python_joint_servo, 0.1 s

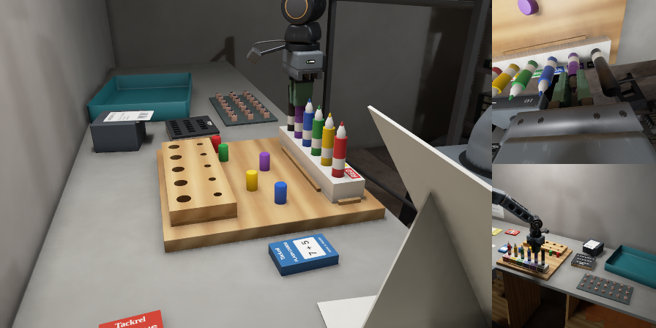R joints 41 17 115 0 48 -45, 362 -261 152, 0 0 -100, 7 -100 0, 13. Torso joints 464. Base. Camera 610 550 386, -14 -90 -42, -99 16 -2
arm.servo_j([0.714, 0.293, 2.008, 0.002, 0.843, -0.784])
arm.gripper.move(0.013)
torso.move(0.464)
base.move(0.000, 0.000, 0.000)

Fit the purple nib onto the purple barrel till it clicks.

arm.servo_j([0.712, 0.313, 2.013, 0.002, 0.820, -0.781])
arm.gripper.move(0.000)
